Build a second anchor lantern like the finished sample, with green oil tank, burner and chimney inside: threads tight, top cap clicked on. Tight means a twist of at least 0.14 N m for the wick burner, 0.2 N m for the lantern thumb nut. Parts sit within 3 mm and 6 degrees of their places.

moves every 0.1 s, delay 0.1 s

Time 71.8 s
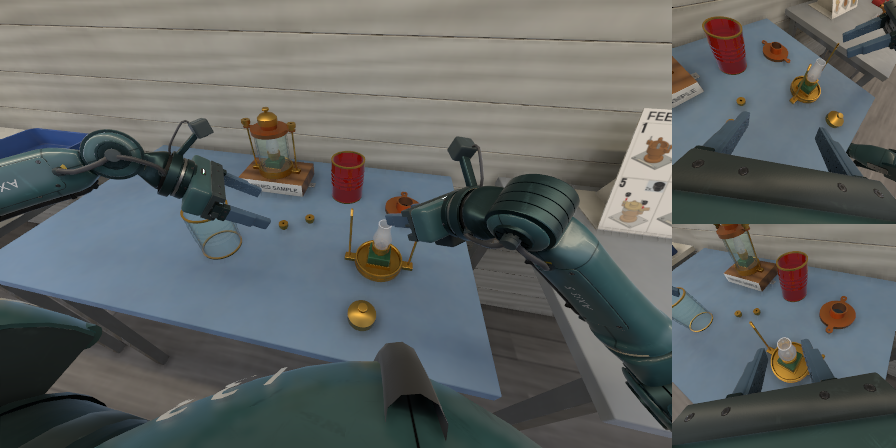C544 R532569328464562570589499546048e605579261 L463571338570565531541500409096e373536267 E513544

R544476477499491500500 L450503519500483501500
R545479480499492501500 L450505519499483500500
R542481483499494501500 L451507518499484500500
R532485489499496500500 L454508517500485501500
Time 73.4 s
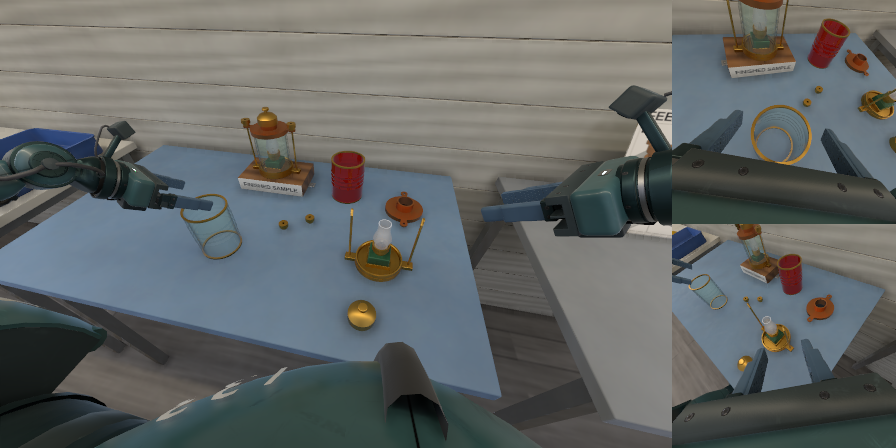C544 R559554315454564561580500560048e625566241 L424576354547566559578500437109e370527253 E513544

L503514502
L501518500
L500519500
L500518500
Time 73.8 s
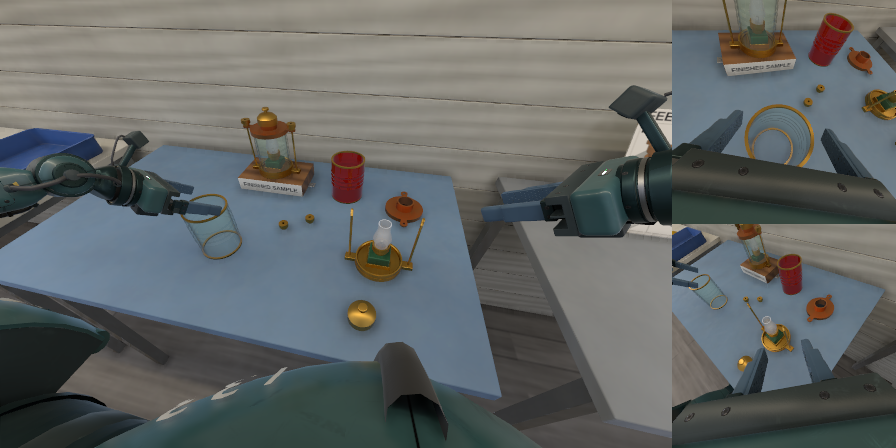C544 R559554315454564561580500560048e625566241 L426581355547566559578500437109e370529256 E513544

L500512500
hold
hold
L500499499500501500484
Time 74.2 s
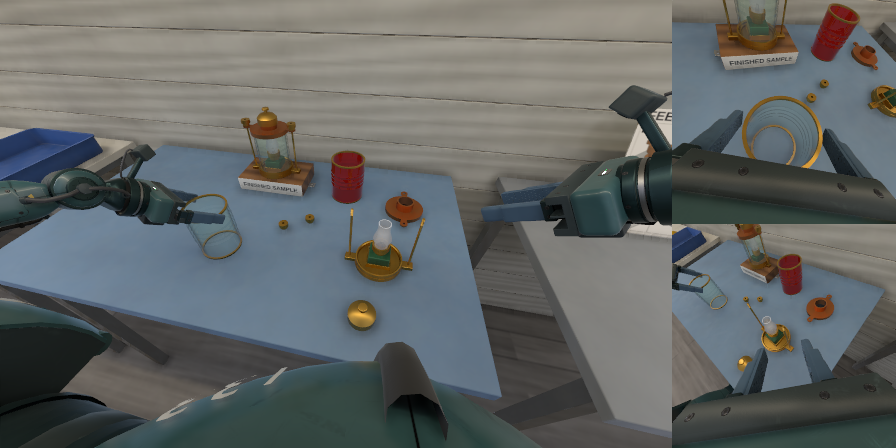C544 R559554315454564561580500560048e625566241 L426586355547566559578500437109e370530257 E513544

hold
L500500500
hold
hold
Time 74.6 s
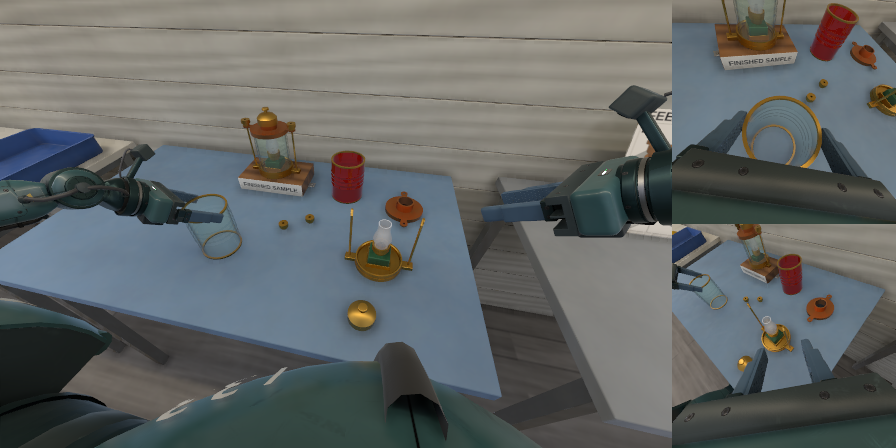C544 R559554315454564561580500560048e625566241 L426586355548566558577500437099e370530257 E513544

L500500500500500500492
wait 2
L500496500
L501490500
L506479500
L513471498501502500500
L524466495501504500500
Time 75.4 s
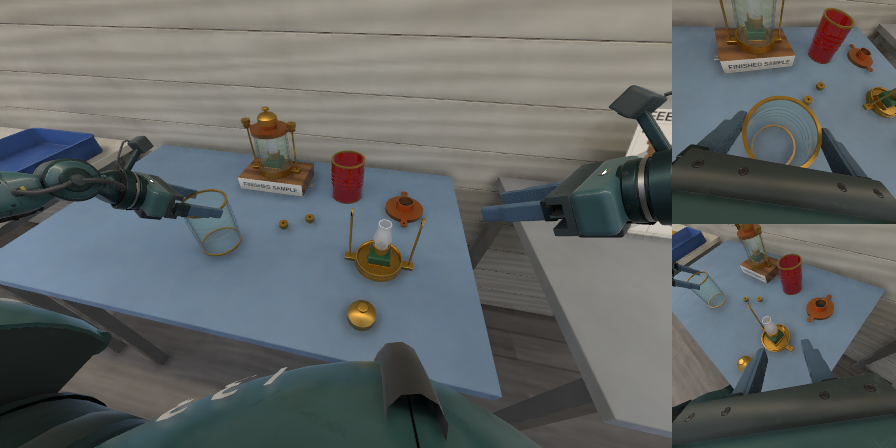C544 R559554315454564561580500560048e625566240 L428581354548566558577500436099e370529256 E513544

L534465493501505500500
L541465492501506500500
L544465491500507499500
L545465491500508499500
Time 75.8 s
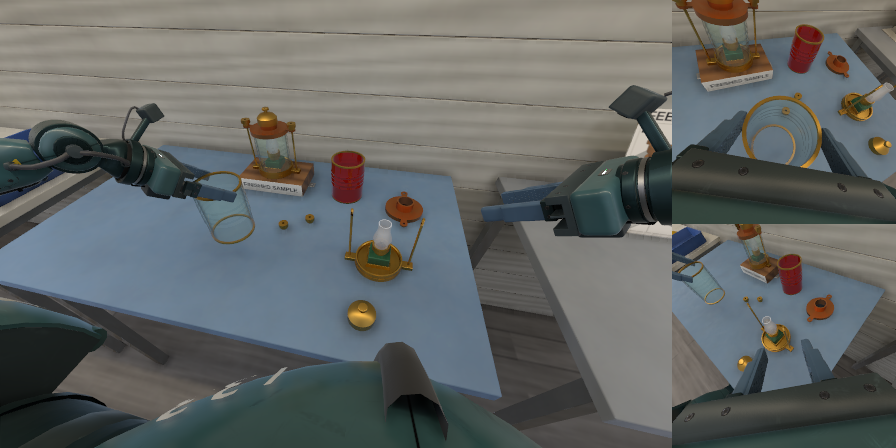C544 R559554315454564561580500560048e625566241 L442567351552566554572500431099e371531259 E513544

L545465491501508499500
L545466491501508499500
L545468491501507499500
L546469490501508500500e522512543
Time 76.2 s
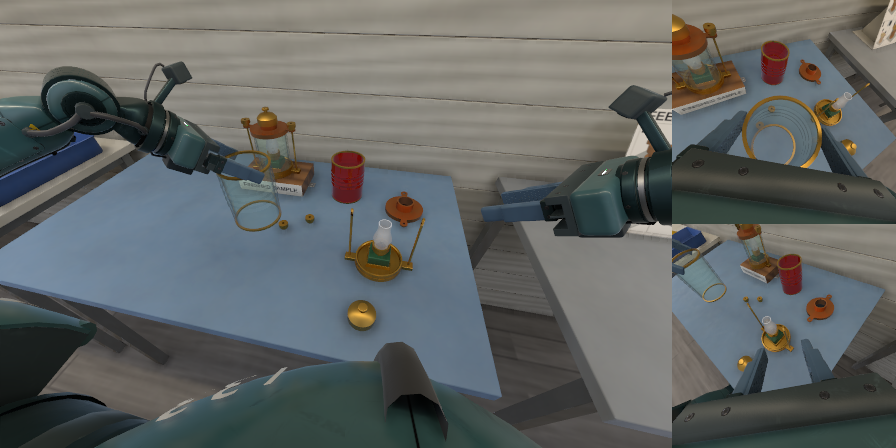C544 R559554315454564561580500560048e625566241 L461553347558566548564500423099e375538272 E513544

L548471490501508500500e527507545
L550474490500508499500
L552479490500508499500
L553484490501508499500
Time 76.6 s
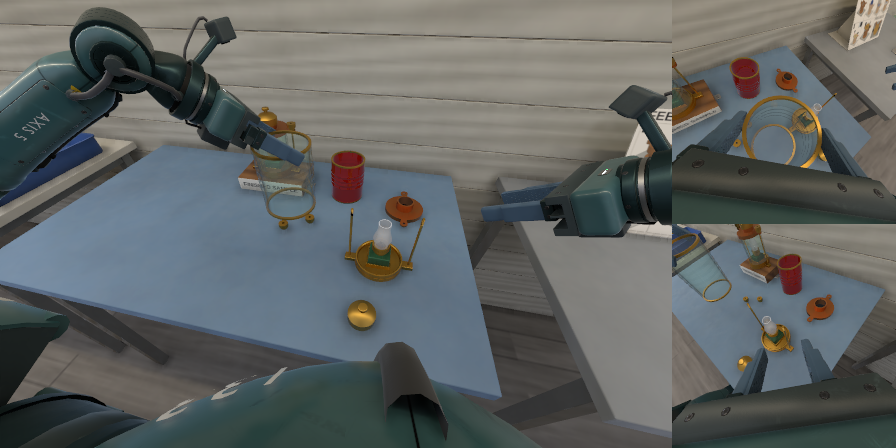C544 R559554315454564561580500560048e625566241 L482542343563566541555500416099e386542291 E513544

L554489489501508499500
L554496489500508499500
L554501490500507500500
L550505491500506500500
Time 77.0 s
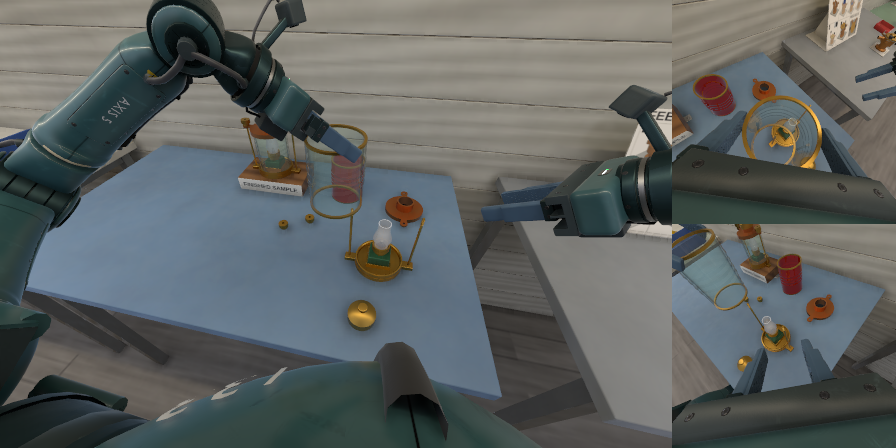C544 R559554315454564561580500560048e625566241 L505539339567566534545500411099e403542307 E513544

L544507492500505499500
L532506494500504499500
L520505496500503500500
L508501498
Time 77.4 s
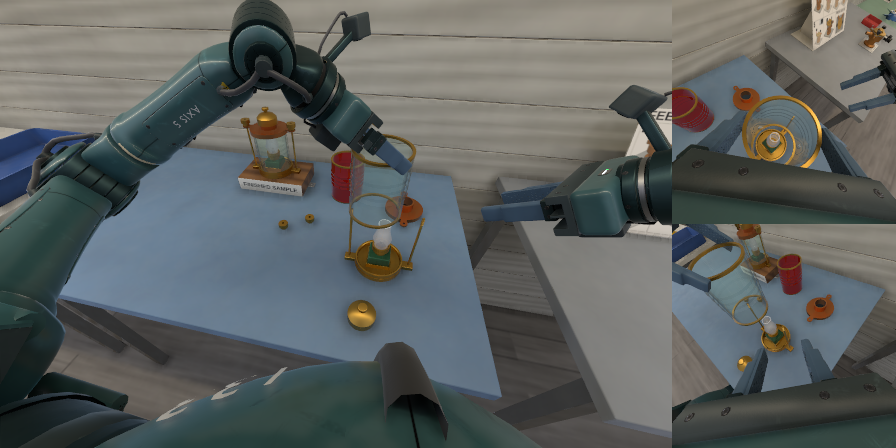C544 R559554315454564561580500560048e625566241 L522542336570566529539500408099e418543315 E513544

L502500499
hold
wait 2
L504500503
L509503506499500500500
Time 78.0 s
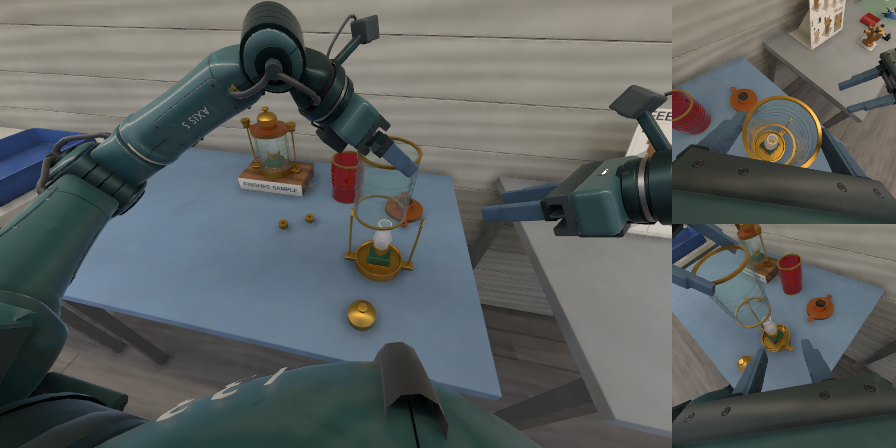C544 R559554315454564561580500560048e625566241 L523542336570566528538500407099e420543315 E513544

L513512508499500501500
L513523509499500501500
L509536506e501516498
L503546501e493521494
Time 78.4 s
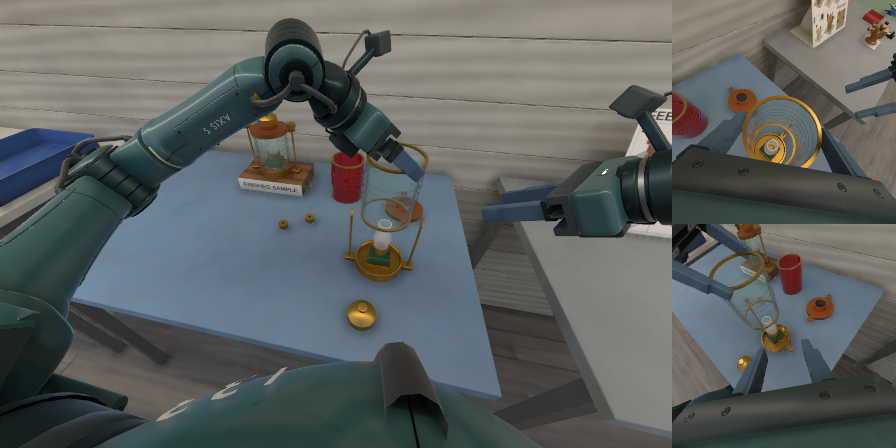C544 R559554315454564561580500560048e625566241 L528548339569567527538499407099e424546317 E513544

L499551498
L499549498
L499539499
L500526499
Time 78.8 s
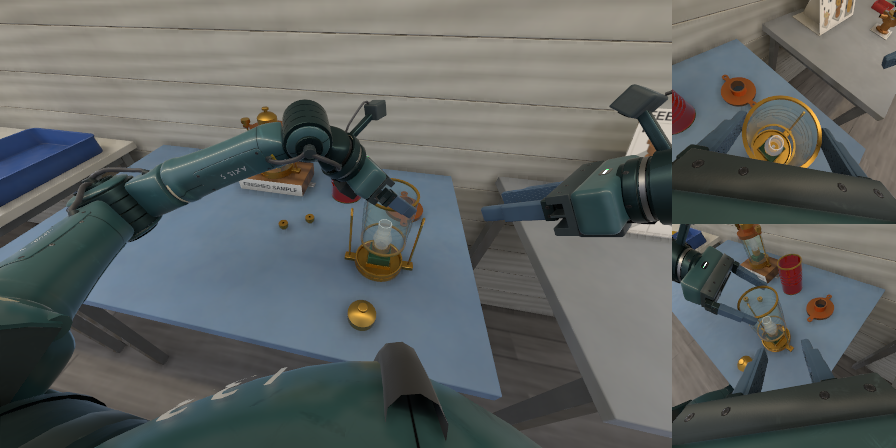C544 R559554315454564561580500560048e625566241 L529568340569567528538499407099e421556313 E513544

L499513499
hold
hold
L500498500
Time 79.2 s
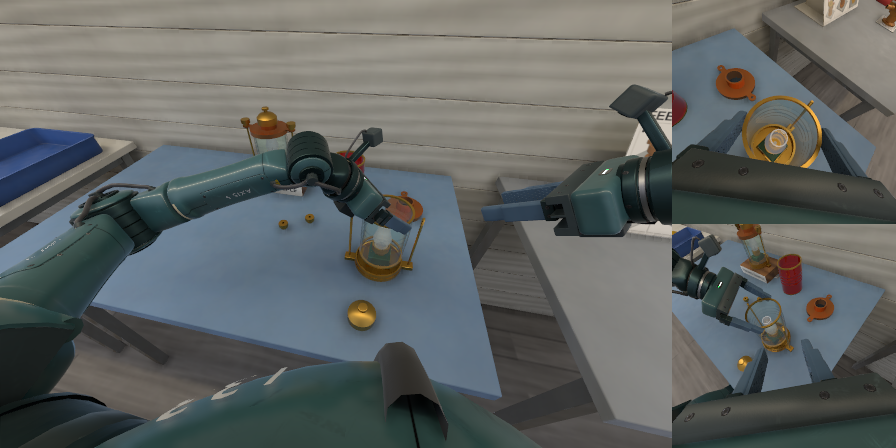C544 R559554315454564561580500560048e625566241 L529576340569567527538499407099e420559312 E513544

hold
L500501500
L499504500
L499507500
L499508500
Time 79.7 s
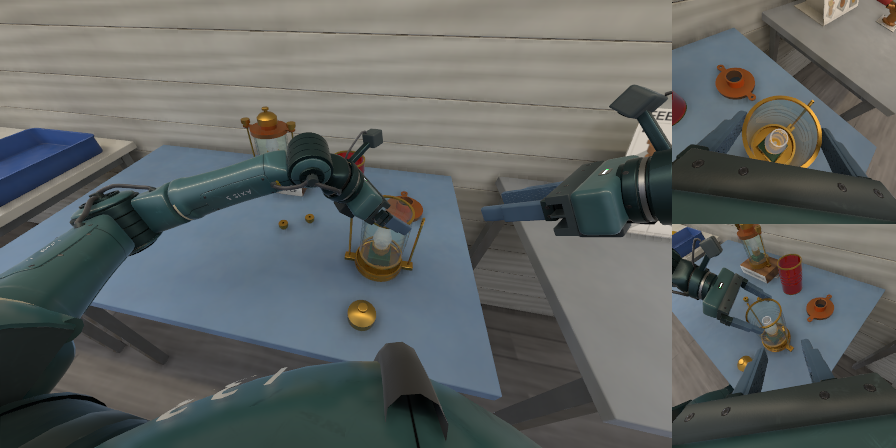C544 R559554315454564561580500560048e625566241 L529577340569567527538499407099e420560312 E513544

L499510500
L499510500
L500510500
L500508499
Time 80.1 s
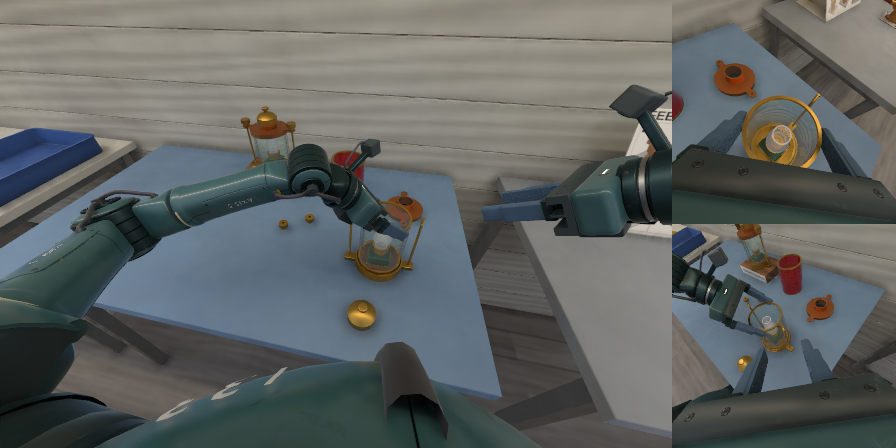C544 R559554315454564561580500560048e625566241 L528581340568568527538499407099e419562311 E513544

L500505499
hold
hold
hold
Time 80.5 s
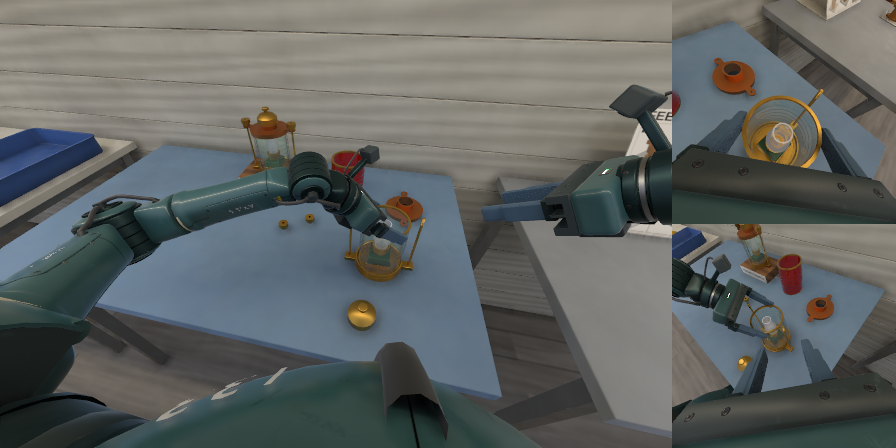C544 R559554315454564561580500560048e625566241 L529584340569567528538499407099e419563310 E513544

L500502500500500500510
hold
hold
hold
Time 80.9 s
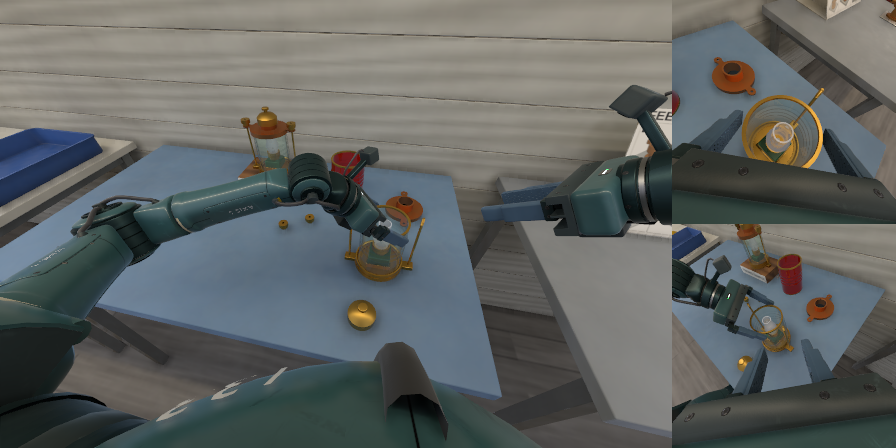C544 R559554315454564561580500560048e625566241 L528584340569567528538499407109e419563310 E513544

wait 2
R500503506500501500500 L500495500
R500508514500503500527 L499490500
R500514526499505499500 L496482499
R500520536498508499500 L491476498
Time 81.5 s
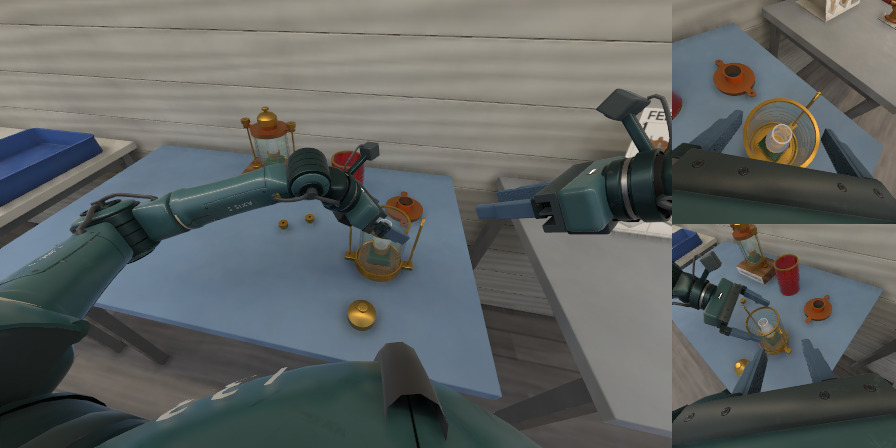C544 R559556319456564562581500558054e624567242 L528581340569567528538499407109e419562310 E513544

R500523544498510499500 L481474496500499500500
R499524548498511499500 L471476495500498500500
R498524549498511499500 L462483493500498499500
R497524549498511498500 L456489492500498499500
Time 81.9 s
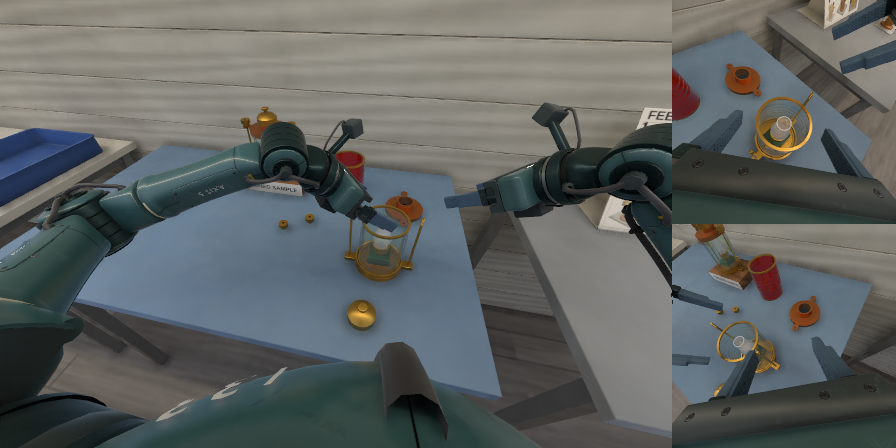C544 R559565338465567566589501546075e618571252 L519571338569567529540499408109e413558309 E513544

R496525549498512498500 L452497490501497499500e453488470
R495526548498513499500 L452502489501497499500
R494528546498513499500 L455505489500497499500
R493531545499513498500 L460504490500497499500
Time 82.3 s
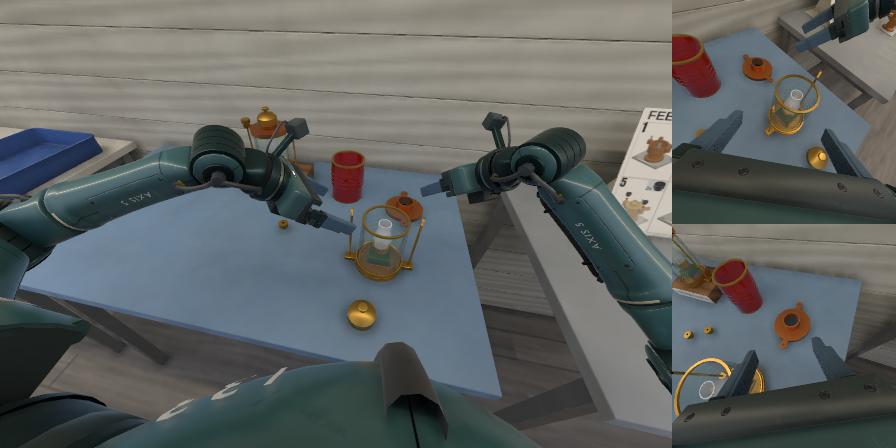C544 R557576358477570568595501530075e607573265 L499570334568565533543500410109e394553297 E513544

R493534543499512498500 L471503493
R493536540498512499500 L482502495500499499500
R493536535499511499500 L492502498
R493534530499510499500
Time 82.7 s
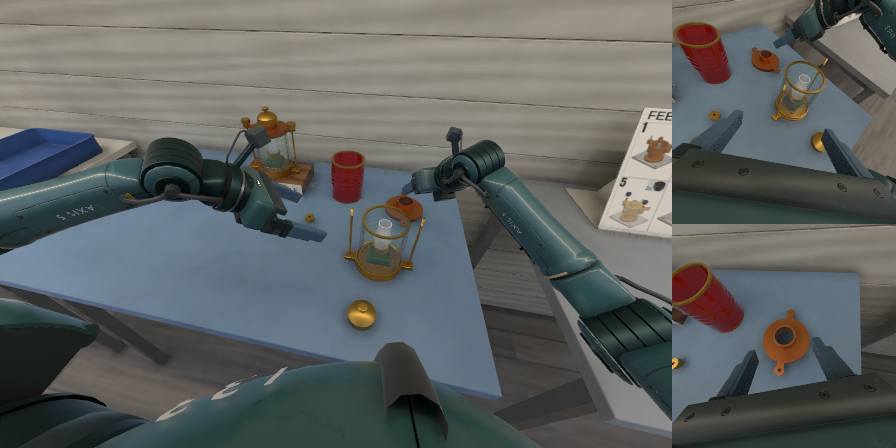C544 R554590376490572568599500514075e594574275 L488571331568564535546500411109e382548284 E513544

R495526521499507499500
R498516513500504500500
R500508505501502500500
R500503501
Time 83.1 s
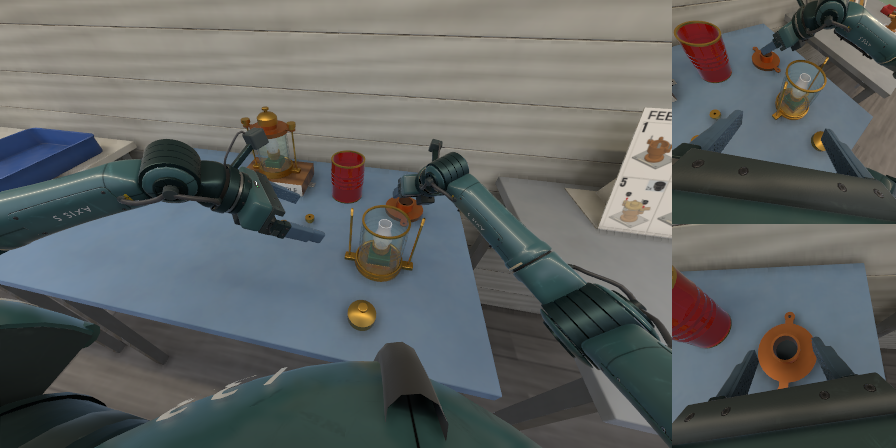C544 R552600384497573568600500505075e584574280 L488571331568564535546500411109e382548284 E513544

hold
hold
R500502504
R500505508
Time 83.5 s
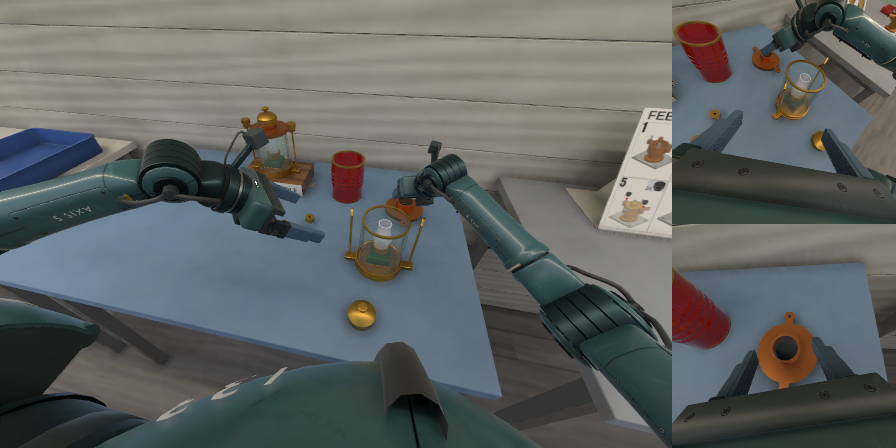C544 R552600384497573568600500505075e584574280 L488571331568564535546500411109e382548284 E513544

R499508511e495491507
R499510511e497489508
R500512508e497493505
R500515504500500500488
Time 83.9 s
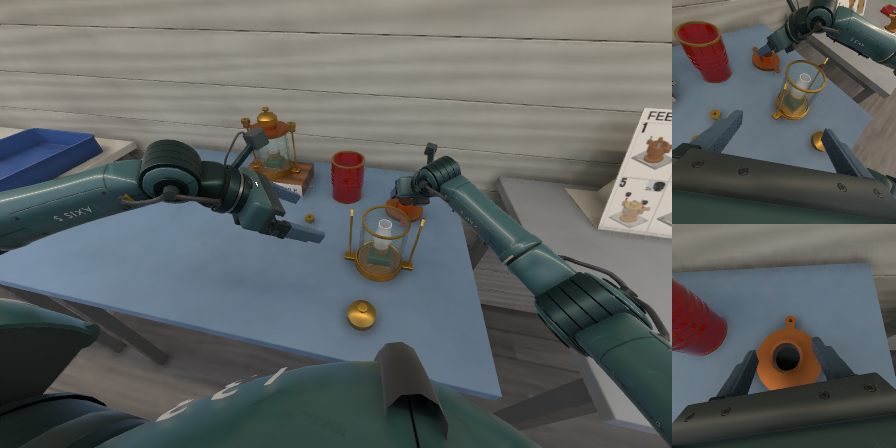C544 R551604389497573568600500505075e582571282 L488571331568564535546500411109e382548284 E513544

R500518501
R500519500
R500512500
R499504500
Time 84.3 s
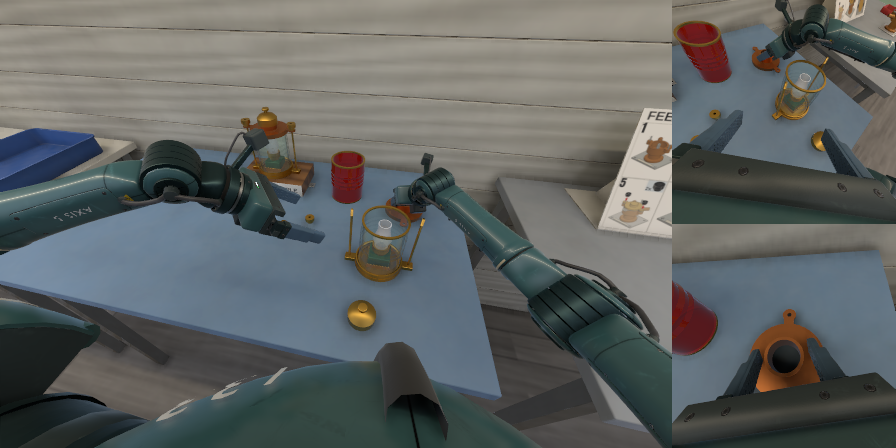C544 R551612389497573568600500505063e580572282 L488571331568564535546499411109e382548284 E513544

hold
R500500500500500500479
R501500500
hold
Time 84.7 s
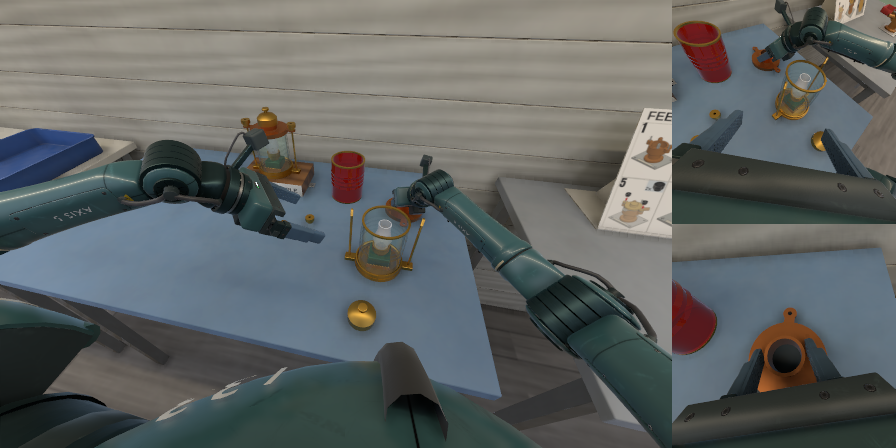C544 R551612389497573568600500505052e580573282 L488571331568564535546499411109e382548284 E513544

hold
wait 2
R500496500500500500490
R500490499
R499480498500498500500
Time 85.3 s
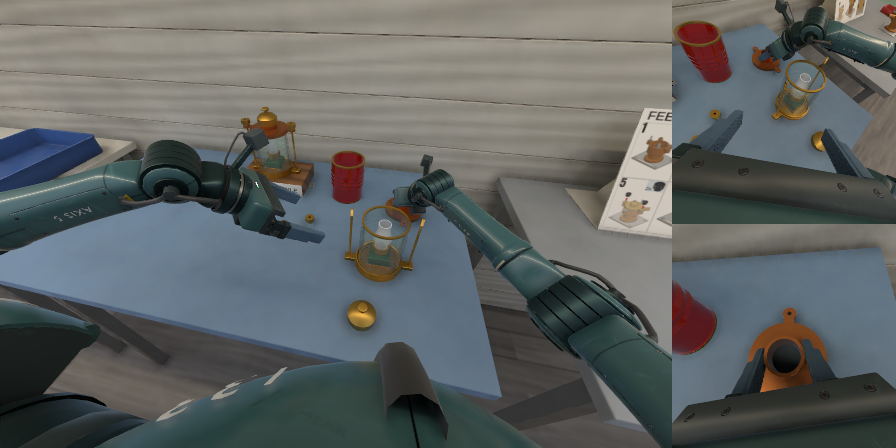C544 R551612389497573568600500505049e580573282 L488571331568564535546499411109e381548283 E513544

R497472496500495500500
R496468491500490500500
R496468486500486501500
R495468484500483501500
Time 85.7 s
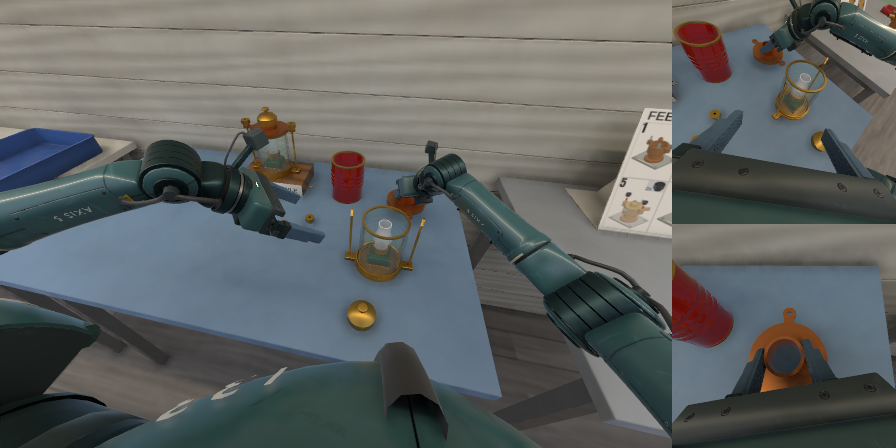C544 R550601386490574567599500515049e584570281 L488571331568564535546499411109e382548283 E513544

R494469483500481500500
R494470483500480500500
R495471482500480501500
R495471482500481501500
